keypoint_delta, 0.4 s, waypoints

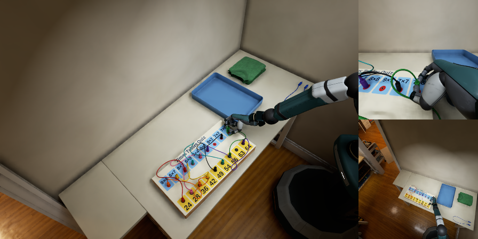R 176 1029 702, -60 74 -32, -50 -3 87, 2, tips 19 34 106, 19 58 107, 6 45 62. Base. Camera 1098, -6 79 61, 100 8 0

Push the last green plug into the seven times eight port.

R502517499497499504502500496t502518489i502485490m500499501 B500500500
